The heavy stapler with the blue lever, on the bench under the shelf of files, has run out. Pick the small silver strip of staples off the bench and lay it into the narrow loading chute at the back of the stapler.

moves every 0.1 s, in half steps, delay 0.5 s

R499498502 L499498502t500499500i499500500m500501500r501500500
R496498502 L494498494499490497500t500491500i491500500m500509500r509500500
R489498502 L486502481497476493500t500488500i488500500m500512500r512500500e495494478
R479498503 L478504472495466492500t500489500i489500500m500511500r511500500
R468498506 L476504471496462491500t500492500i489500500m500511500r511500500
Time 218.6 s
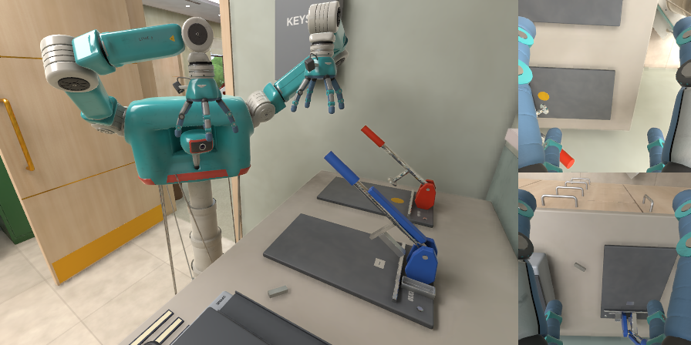C521 R465532406500600501597500524126t500427623i572500623m500572623r428500623e394492397 L539520426500600500403500476126t500573623i573500623m500427623r427500623e564481493

R460498508 L478502472495462490500t500494500i489500500m500511500r511500500
R451496509 L478502472495464490500t500495500i489500500m500511500r511500500
R446496511 L478504472495464492500t500495500i489500500m500511500r511500500
R441496510 L478504472495464492500t500494500i489500500m500511500r511500500
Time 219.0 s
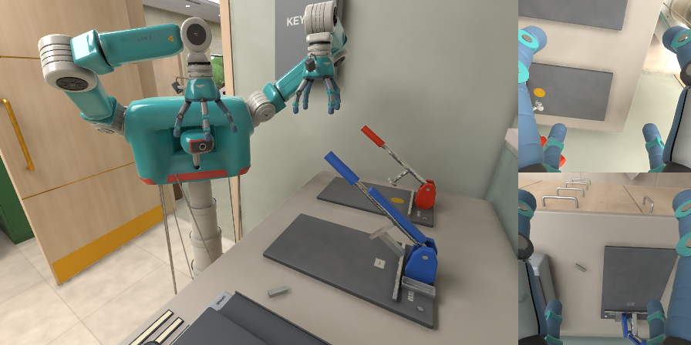C521 R463532406500600501597500524126t500427623i572500623m500572623r428500623e394492397 L538521423503600498406502465112t500563623i563500624m500437624r437500624e564481491

R440498509 L479504470495464492500t500492500i489500500m500511500r511500500
R439498511 L478504472495462490500t500491500i488500500m500512500r512500500
R439498511e442496498 L478504472495462490500t500491500i489500500m500511500r511500500
R444496510 L476502471495464492500t500491500i494500500m500506500r506500500e471490460
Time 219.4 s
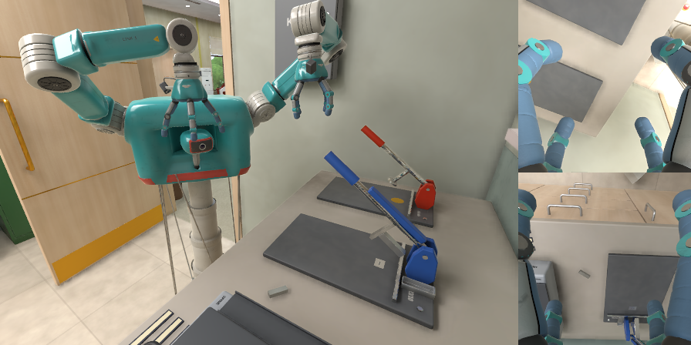C521 R454532408500600500597500524126t500427623i572500623m500572623r428500623e386492395 L533522416510599497420507440092t500555624i550500623m500450623r450500623e559476484

R451496509 L478502472495464492500t500488500i495500500m500505500r505500500
R457498508 L479504470496464491500t500496499i493500498m500507498r507500498
R468498506 L479504470496464491500t500485495i477500491m500523491r523500491
R478496505 L478504472495464490500t500495499i494500499m500505499r505500499
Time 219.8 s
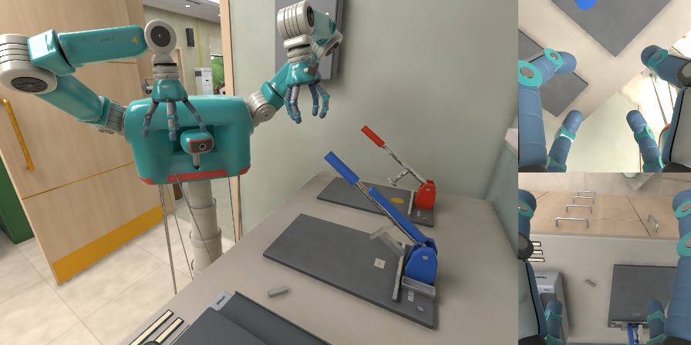C521 R441532409500600500597500524126t500427623i572500623m500572623r428500623e374492393 L528524410518598498441509420069t500545624i537500624m500463624r463500624e553472477

R488496504 L479504470494464491500t500486497i486500495m500514495r514500495
L481506471495464492500t500503502i512500504m500488504r488500504
L482506469496462491500
L480506468495464490500
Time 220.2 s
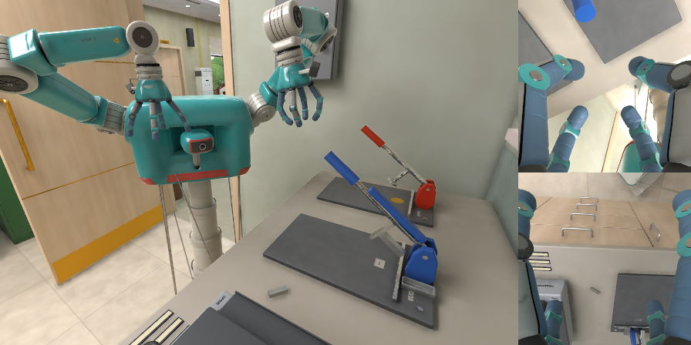C521 R431532411500600500597500524126t500427623i572500623m500572623r428500623e363492393 L524525403524597501465510407050t500535623i529500623m500471623r471500623e545469468

L480504468492464490500
L482506469490466489500e453502470
L483506470489466488500
L482506469487468487500
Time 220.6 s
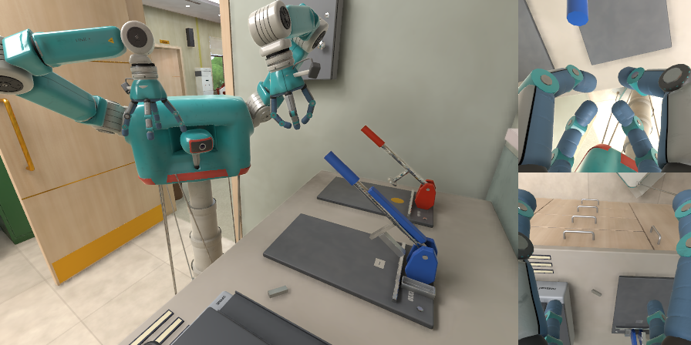C521 R429531411500600500597500524126t500427623i572500623m500572623r428500623e360492393 L520527396529595506493508401035t500526622i522500621m500478621r478500621e536468459

L482508469486468489500e474518467
L484508469484466488500e475522465
L485508467485466486500
R499498502 L483508468485468486500
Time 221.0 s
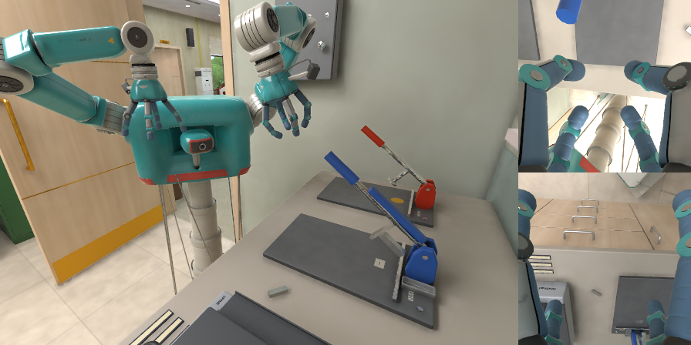C521 R429532411500600500597500524126t500427623i572500623m500572623r428500623e360492393 L516528389535593509520502402048t500531623i530500623m500470623r470500623e526468451

L483510468487468487500
L485508467486468489500
L485510467486468489500
L484508469487468487500
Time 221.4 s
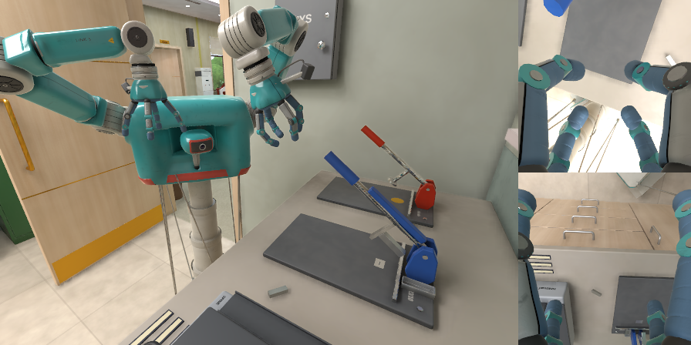C521 R429532411500600500597500524126t500427623i572500623m500572623r428500623e360492393 L512530382541591509544489411048t500531623i530500623m500469623r469500623e519472444

L484510469485466486500
L485508467485466486500
L489506476489476491500
hold
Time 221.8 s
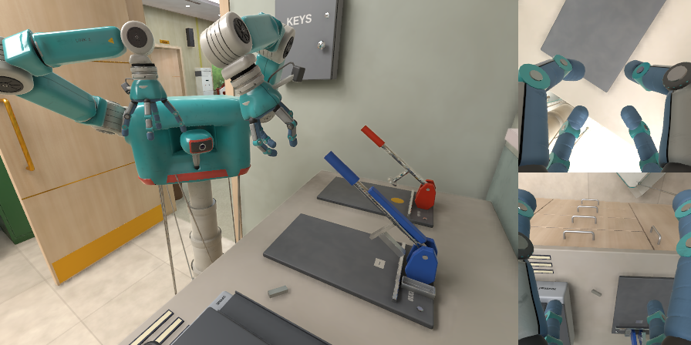C521 R429532411500600500597500524126t500427623i572500623m500572623r428500623e360492393 L509533374547588511563476426048t500531623i530500623m500469623r469500623e510477437

L499498502
hold
hold
hold
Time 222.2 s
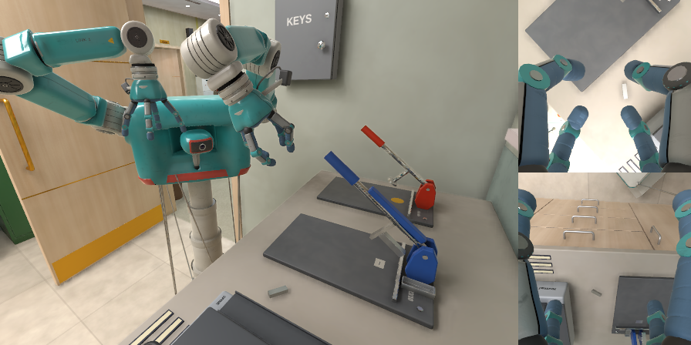C521 R429532411500600500597500524126t500427623i572500623m500572623r428500623e360492393 L506535367552584515576463446048t500531623i530500623m500469623r469500623e500487429

L499496502
R500496504 L499494502
L499494502
hold
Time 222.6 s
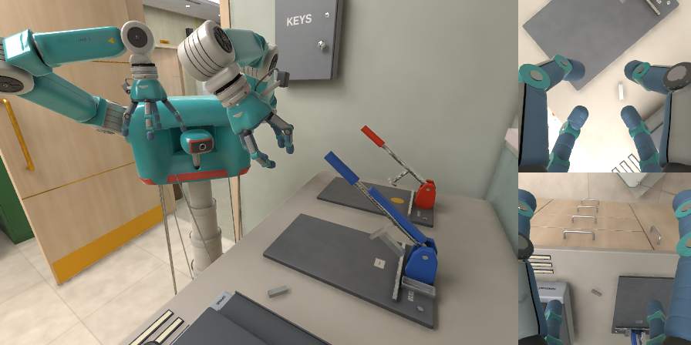C521 R429532411500600500597500524126t500427623i572500623m500572623r428500623e360492393 L506536366552584515576462448048t500531623i530500623m500469623r469500623e498489428

R499496502
hold
R499498502
R499504502e502512497 L501502503e507508497
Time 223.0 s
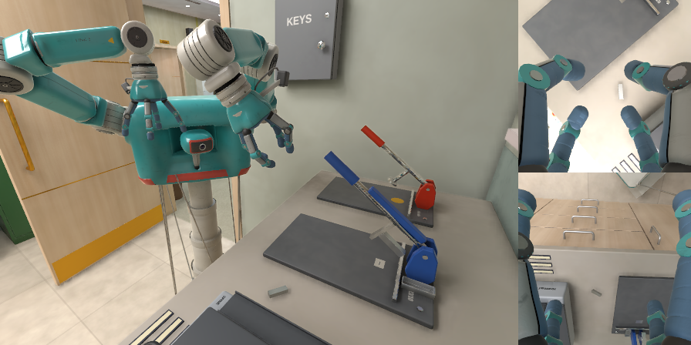C521 R429531411500600500597500524126t500427623i572500623m500572623r428500623e360492393 L505535366552584515576462448048t500531623i530500623m500469623r469500623e498489428

R501512503e505528492 L501512503e511518498
R501522503e506542490 L501524503e509530496
R500530500e506550490 L500530500e508538495
R499540502e505556489 L499540502e508544495
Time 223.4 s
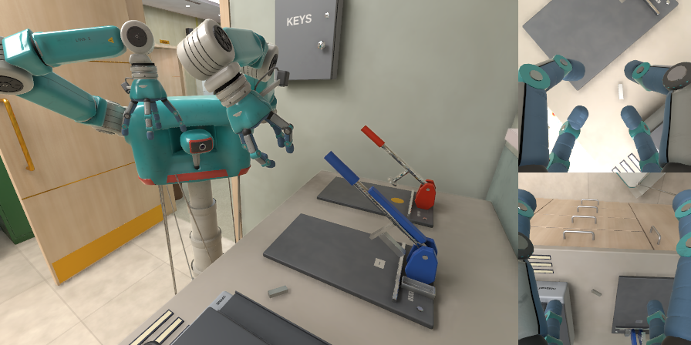C521 R429531411500600500597500524126t500427623i572500623m500572623r428500623e360492393 L505535366552584515576462448048t500531623i530500623m500469623r469500623e498489428

R499548502e505560489 L499546502e509546496
R501552503e506564487 L501552503e510548495
R501548503e505560489 L501548503e509546496
R499546502e504556490 L499546502e508546495
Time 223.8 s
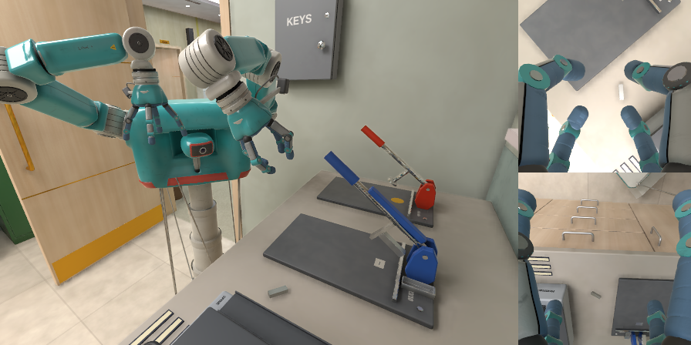C521 R429535411500600500597500524126t500427623i572500623m500572623r428500623e361497392 L506540366552584515576462448048t500531623i530500623m500469623r469500623e500492427

R499542502e503552492 L499542502e505546496
R499540502e504552493 L499542502e505546496
R501540503e504552493 L501540503e507544497
R501542503e504552493 L501540503e508544495
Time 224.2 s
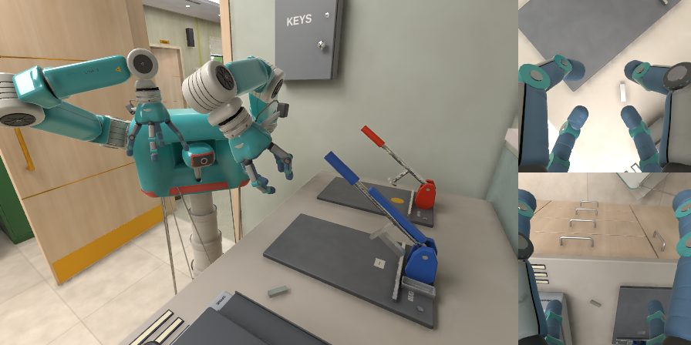C521 R429546411500600501597500524126t500427623i572500623m500572623r428500623e362510389 L506551366552584515576462448048t500531623i530500623m500469623r469500623e502502426

R499542502502500501500e504552493 L499540502e506544494
R499542502e503552492 L499542502e506546494
R499546502e504554490 L499546502e508546495
R501544503e505554492 L501544503e508544495
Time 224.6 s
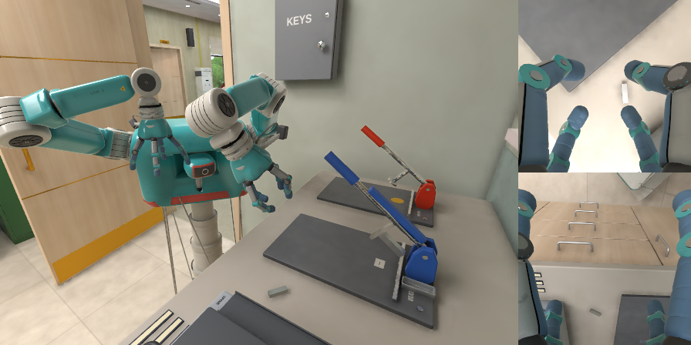C521 R429556411500600500597500524126t500427623i572500623m500572623r428500623e363522388 L505561366552584515576462448048t500531623i530500623m500469623r469500623e503512426

R501542503e505552492 L501540503500500500500e508544495
R501540503e505550492 L499540502e509544494
R499542502e504552490 L499544502e509544494
R499542502e504550490 L499542502e509542494
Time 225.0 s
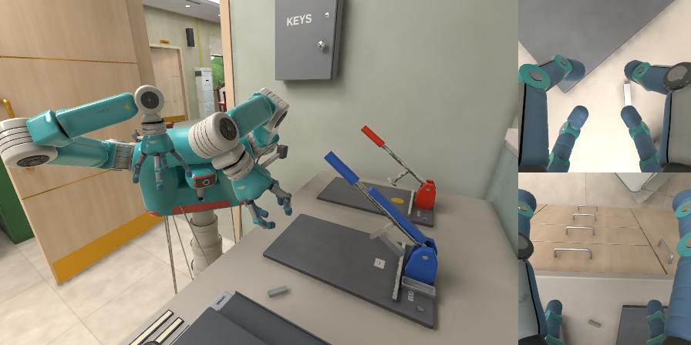C521 R429566411500600501597500524126t500427623i572500623m500572623r428500623e364533386 L506571366552584515576462448048t500531623i530500623m500469623r469500623e505522425

R499538502e505548492 L499538502e509542494
R501538503e505548492 L501538503e510542495
R501540503e506550490 L501538503e510542495
R501536503e506548490 L501534503e510542495
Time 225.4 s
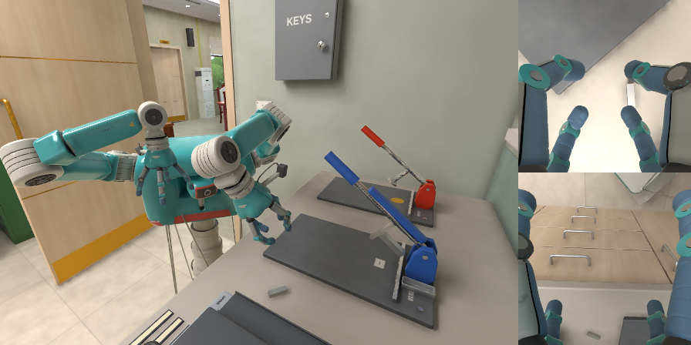C521 R429576411500600501597500524126t500427623i572500623m500572623r428500623e366544385 L505581366552584515576462448048t500531623i530500623m500469623r469500623e507531424

R499526502e507542493 L499524502e510538495
R498516503498500499500e506530494 L498514503e509528496
R500506504e502516497 L500504504e508514495
hold
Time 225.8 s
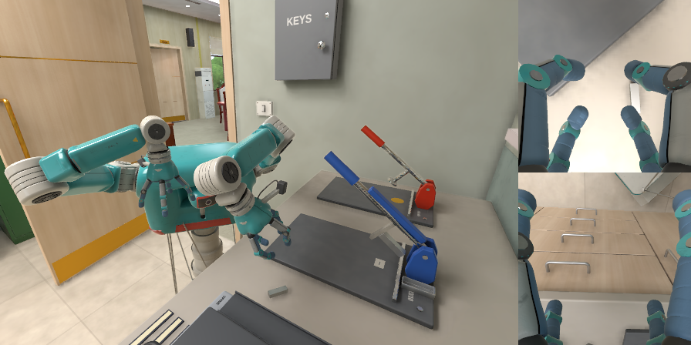C521 R429586411500600501597500524126t500427623i572500623m500572623r428500623e367555383 L506590366552584515576462448048t500531623i530500623m500469623r469500623e509540423

hold
hold
hold
L498500499i499500500m500501500r501500500
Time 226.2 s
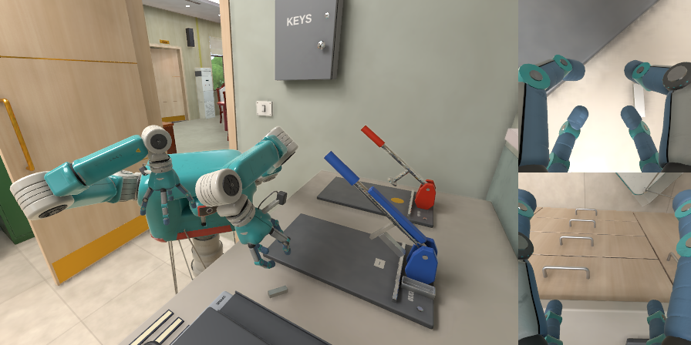C521 R429591411500600501597500524126t500427623i572500623m500572623r428500623e368564381 L505595366552584515576462448048t500531623i530500623m500469623r469500623e511548422

L497512486499498497500t500495500i495500500m500505500r505500500e480514490
L497524472499496497500e462526481
L495528463499496497500i495500500m500505500r505500500
L495528463499496497500t500496500i495500500m500505500r505500500
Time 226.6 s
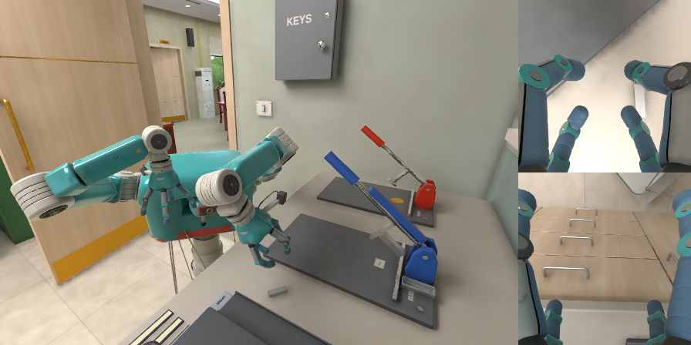C521 R429591411500600501597500524126t500427623i572500623m500572623r428500623e369564381 L506595366552584515576462448048t500531623i530500623m500469623r469500623e512549422

L495530466500496496500t500496499i494500498m500506498r506500498
L495530471t500486494i480500491m500520491r520500491
L497526482t500496499i494500498m500506498r506500498
L501522491t500490496i485500493m500515493r515500493
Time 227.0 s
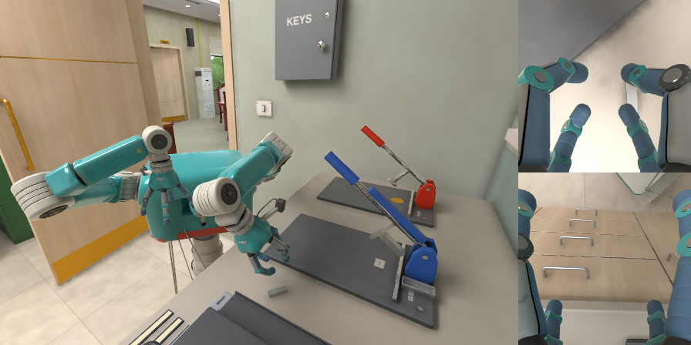C521 R429591411500600501597500524126t500427623i572500623m500572623r428500623e369564381 L505599362553583516577461449040t500527623i527500623m500473623r473500623e508551420

L502512497t500506504i509500505m500491505r491500505
Lt500506503
L499498502
Li506500502
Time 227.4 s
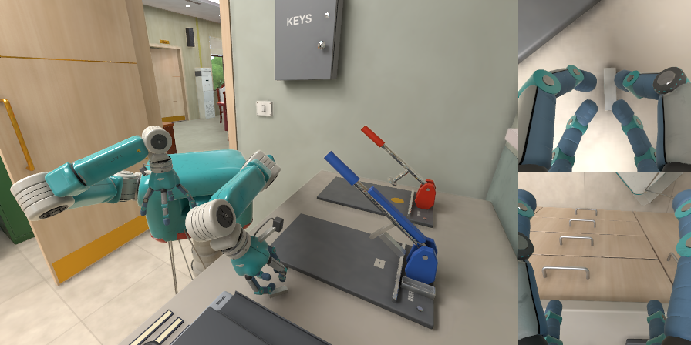C521 R429591411500600501597500524126t500427623i572500623m500572623r428500623e369564381 L504606355554582518577460451018t500517620i514500619m500486619r486500619e498564415

L499498502500498500500
L500500500
L502504501501498498500m500499500r499500500
L502506501
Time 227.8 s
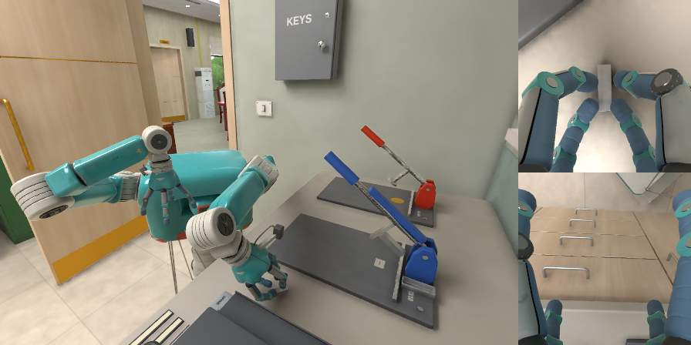C521 R429591411500600501597500524126t500427623i572500623m500572623r428500623e369564381 L504608354554582517577459451026t500521623i518500622m500481622r481500622e497567414

L499508502500498500500
L499506502
L501506503
L501506503
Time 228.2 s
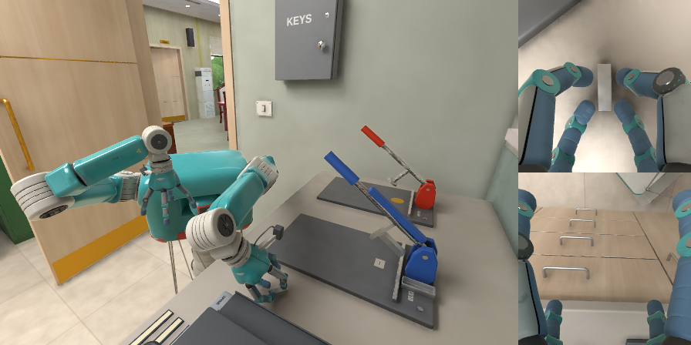C521 R429591411500600501597500524126t500427623i572500623m500572623r428500623e369564381 L504609354554582518577459452031t500522623i522500623m500478623r478500623e497568413

L499496502
hold
hold
hold
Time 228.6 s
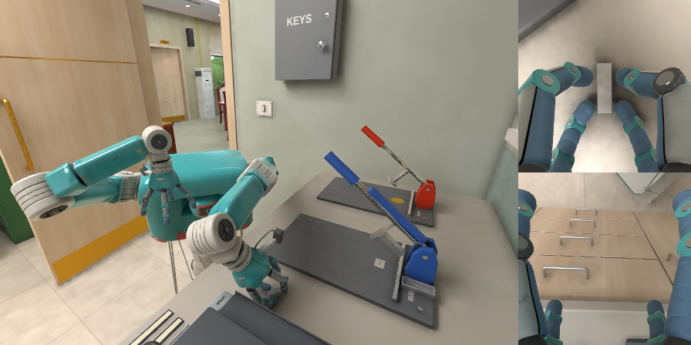C521 R429591411500600501597500524126t500427623i572500623m500572623r428500623e369564381 L504611354554582519578459452031t500522623i522500623m500478623r478500623e496569413

hold
hold
L499500502500502500500t500499500i498500500m500502500r502500500
L499502502t500495500i494500500m500505500r505500500
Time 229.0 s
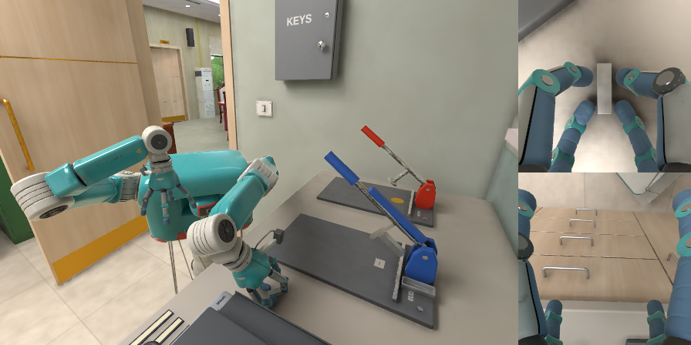C521 R429591411500600501597500524126t500427623i572500623m500572623r428500623e369564381 L504611354554582519578459452031t500522623i522500623m500478623r478500623e497569413

Lm500505500r505500500
L502502501t500495500i494500500m500505500r505500500
Lt500495500i494500500m500505500r505500500
Lt500495500i494500500m500499500r499500500
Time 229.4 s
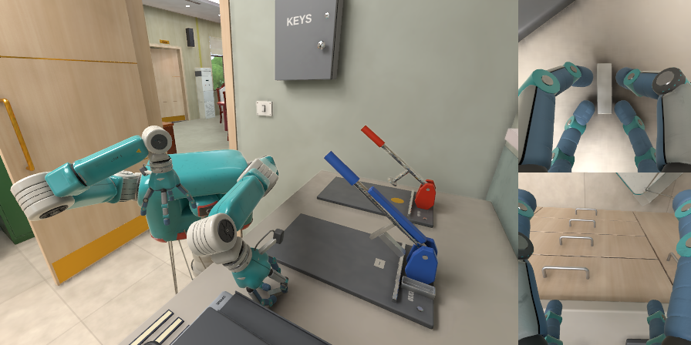C521 R429591411500600501597500524126t500427623i572500623m500572623r428500623e369564381 L504611354554582519578459452031t500522623i522500623m500478623r478500623e497569413

Lt500495500i494500499m500499500
Lt500495500i494500499
Lt500495500i494500499r499500500
L501496503t500495500i495500500
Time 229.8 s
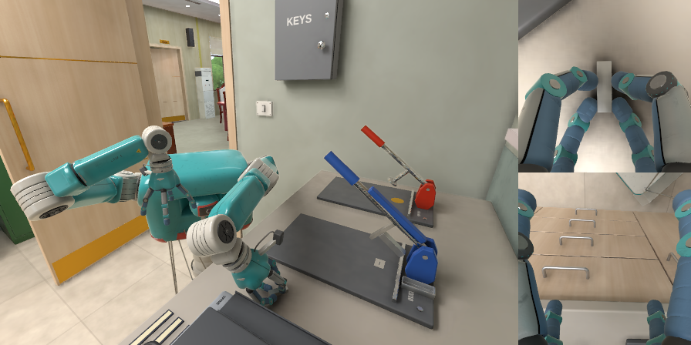C521 R429591411500600501597500524126t500427623i572500623m500572623r428500623e369564381 L504612354554582518577459452020t500517623i516500624m500483623r483500623e497569413

L506476506504506500500t500495500i495500500
L511450512507512500500t500495500i495500500
L514438516507512500500t500497498i496500497m500504498r503500499
L512442515507512500500t500497497i494500496m500506498r505500498
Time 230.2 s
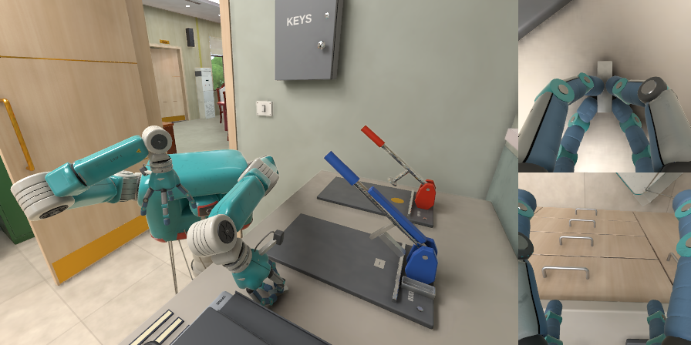C521 R429591411500600501597500524126t500427623i572500623m500572623r428500623e369564381 L504612354554582518577459452014t500510623i509500623m500483623r483500623e497569413

L506464509t500495497i493500496m500508498r507500498
L502484504i493500497
Lm500506498
Li494500497
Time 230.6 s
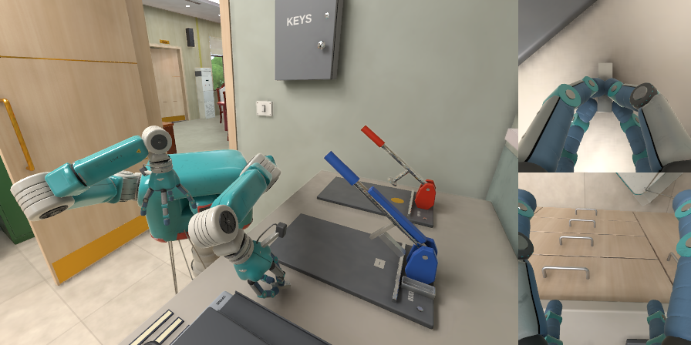C521 R429591411500600501597500524126t500427623i572500623m500572623r428500623e369564381 L506605355556581518575461446012t500507625i507500625m500482623r482500623e499566414

hold
L502498501502502501500t500496498
L508498498504508500500
L520498494506514502500i495500497
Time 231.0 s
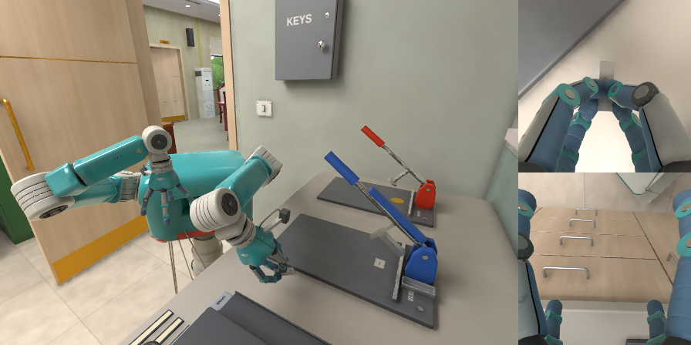C521 R429591411500600501597500524126t500427623i572500623m500572623r428500623e369564381 L507599356556581518572462442009t500507624i506500624m500485623r483500623e500561416

L534500488510522504500e527510496
L547500482512530503500t500497498e534516491
L559500478515536502500t500497497e538516493
L569496477518540502500i495500497e539518494
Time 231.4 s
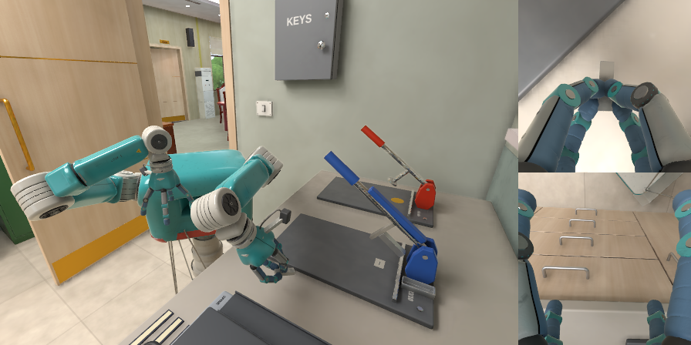C521 R429591411500600501597500524126t500427623i572500623m500572623r428500623e369564381 L508599356556581518572463441009t500507624i506500624m500485623r483500623e500561416

L581496480519542500500e550520496
L592494482520542498500t500497498e558522499
L600492485524542496500i496500498e553524503
L604488493523538493500e553522503
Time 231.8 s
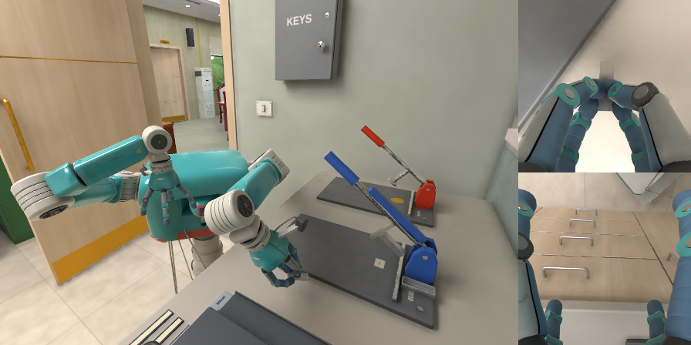C521 R429591411500600501597500524126t500427623i572500623m500572623r428500623e369564381 L516600353558581514560470426009t500507624i506500623m500485623r483500623e505563415

L605490498524536492500e552524504
L605488503524532492500e550522511
L598488510523526491500e546520510
L586488514520522491500t500498498i497500498e544518509
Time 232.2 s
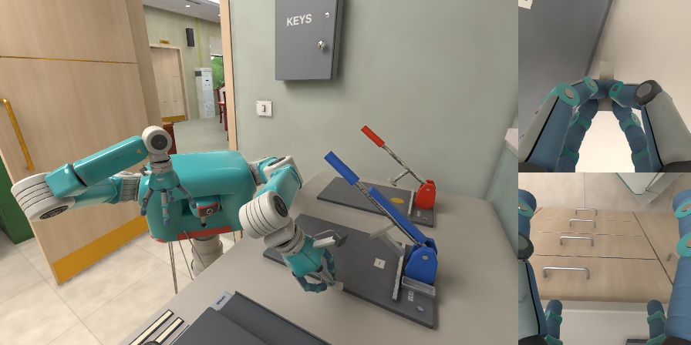C521 R429591411500600501597500524126t500427623i572500623m500572623r428500623e369564381 L535599348561579507533482407009t500507623i506500623m500485623r483500623e515567414

L573490516519516493500e533516511
L554492513513510494500e521510508
L534492510508506495500e516508505
L515494507504504498500
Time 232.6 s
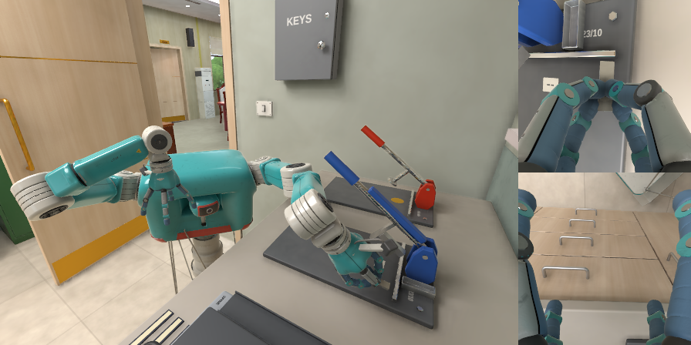C521 R429591411500600501597500524126t500427623i572500623m500572623r428500623e369564381 L557597347567575504509498400009t500507623i506500623m500485623r483500623e526572415

L502496504
hold
hold
hold
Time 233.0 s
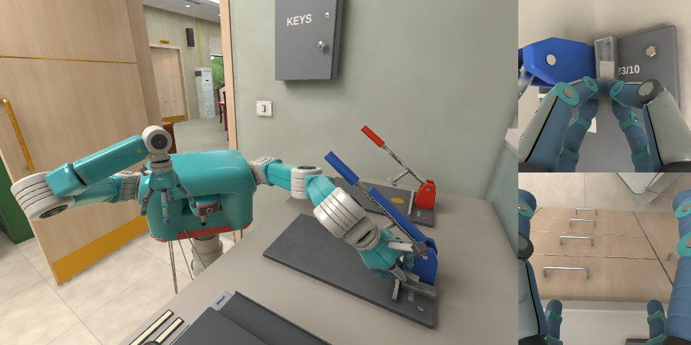C521 R429591411500600501597500524126t500427623i572500623m500572623r428500623e369564381 L572596350571571505498510400010t500508622i506500623m500485623r483500623e533575417

hold
hold
Lt500498499
hold
hold
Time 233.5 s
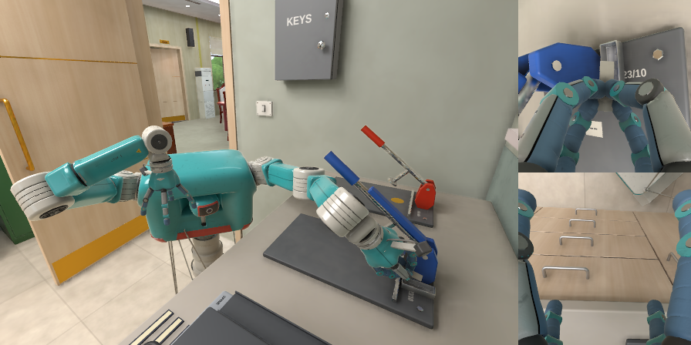C521 R429591411500600501597500524126t500427623i572500623m500572623r428500623e369564381 L573596350571570505497511401010t500508622i507500623m500485623r483500623e535575418

hold
hold
hold
Li498500499
hold
hold
hold
hold
hold
hold
hold
Lt500499499
hold
Li498500498
hold
hold
Lt500498499
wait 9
L502498501
L513506501499496502500
L523516501496494502500i497500499
L526520500496494502500
L523520501496494502500
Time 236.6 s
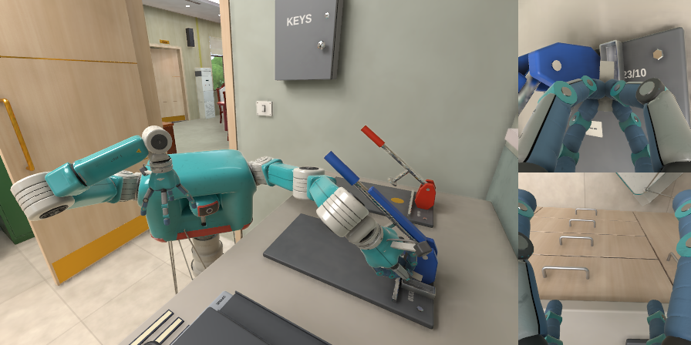C521 R429591411500600501597500524126t500427623i572500623m500572623r428500623e369564381 L573596350571570505497511401010t500508622i507500622m500485623r483500623e535575418

L517516504
L511514505
L511512505
L505506503
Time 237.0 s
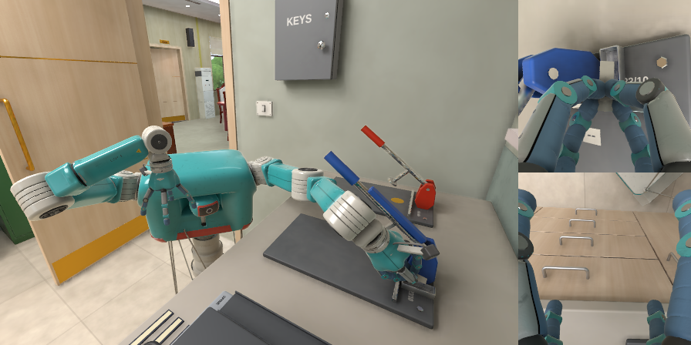C521 R429591411500600501597500524126t500427623i572500623m500572623r428500623e369564381 L576598350570571506500509400010t500508622i507500622m500485623r483500623e534576417

L501502503
L501498503
hold
hold
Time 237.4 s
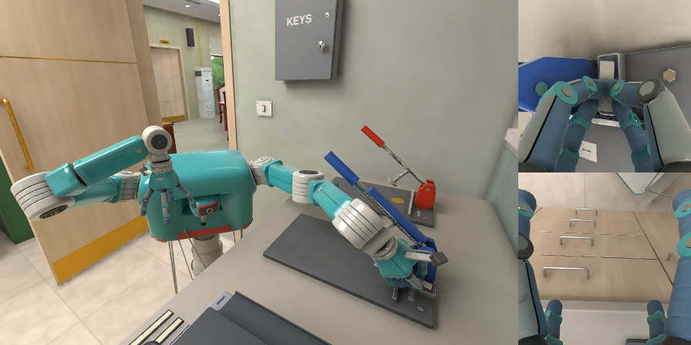C521 R429591411500600501597500524126t500427623i572500623m500572623r428500623e369564381 L580603350569572507502508400010t500508622i507500622m500485623r483500623e534578417

hold
hold
hold
hold
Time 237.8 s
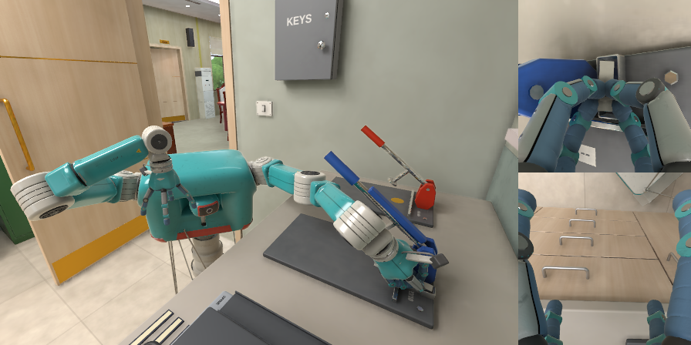C521 R429591411500600501597500524126t500427623i572500623m500572623r428500623e369564381 L580604350569572507502508400010t500508622i507500622m500485623r484500623e536579418

hold
hold
hold
hold
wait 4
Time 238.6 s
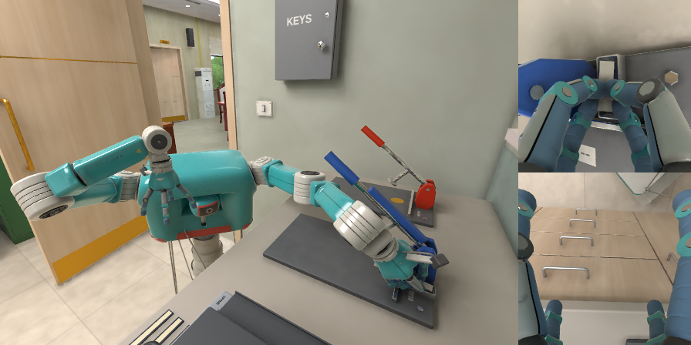C521 R429591411500600501597500524126t500427623i572500623m500572623r428500623e369564381 L580604350569572507502508400010t500508622i507500622m500485623r484500623e535579417

hold
hold
hold
hold
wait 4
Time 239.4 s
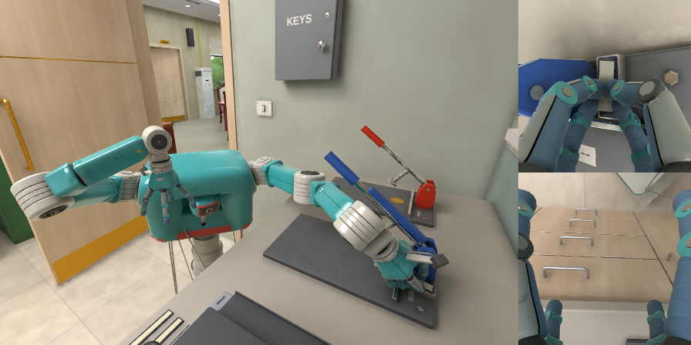C521 R429591411500600501597500524126t500427623i572500623m500572623r428500623e369564381 L580604350569572507502508400010t500508622i507500622m500485623r484500623e535579417

hold
hold
hold
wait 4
Lt500499499i499500499m500505498r505500498
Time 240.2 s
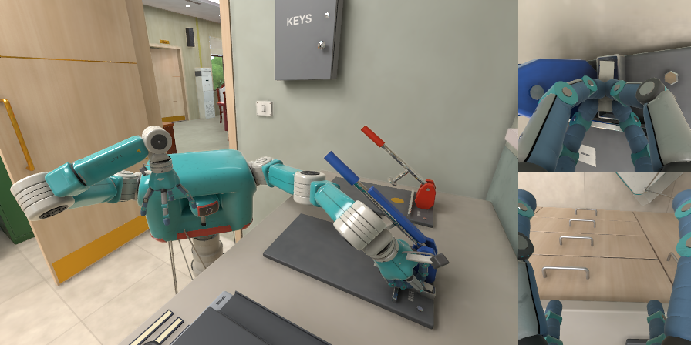C521 R429591411500600501597500524126t500427623i572500623m500572623r428500623e369564381 L580604350569572507502508400010t500508622i507500622m500485623r484500623e535579417

Lt500506500i506500501m500501499r501500499
Lt500515501i516500502m500495500r496500500
Lt500518501i520500502m500492500r493500500
L502498504m500491500r493500500
L502498504t500506500i508500500m500490501r492500501
Lt500501500m500490501r492500501
Lt500499500i500500499m500490502r491500502
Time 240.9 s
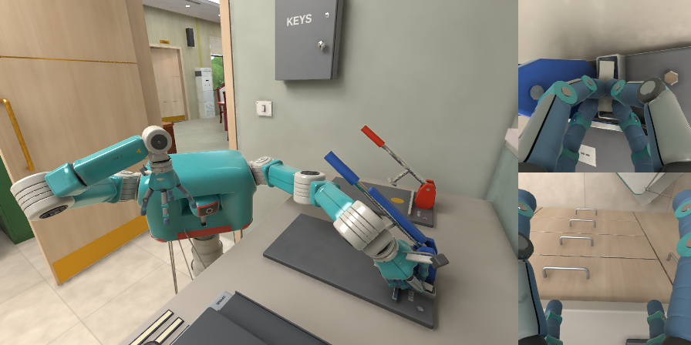C521 R429591411500600501597500524126t500427623i572500623m500572623r428500623e369564381 L580604350569572507502508400011t500509622i508500622m500485623r484500623e535579417

Li499500499m500489502r490500502
Lm500489503
Lt500499501i499500500m500488503r489500503
Lt500499500m500488503r489500502
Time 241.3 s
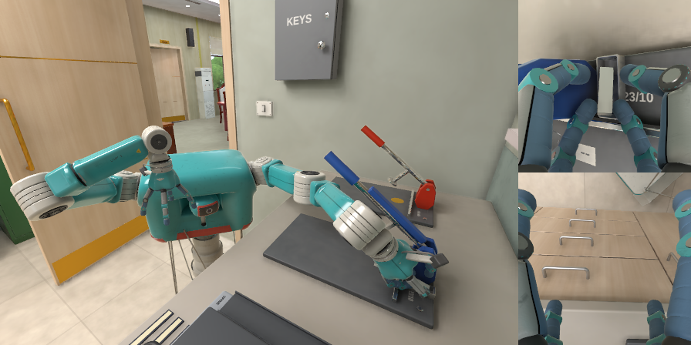C521 R429591411500600501597500524126t500427623i572500623m500572623r428500623e369564381 L580603350569572507502508400032t500527623i526500624m500481622r481500622e535579417

Lt500499500i499500500m500487503r488500503
L497498505t500499500i499500500r488500503
L477486502t500499500m500486504r487500503
L457474501
L435466501
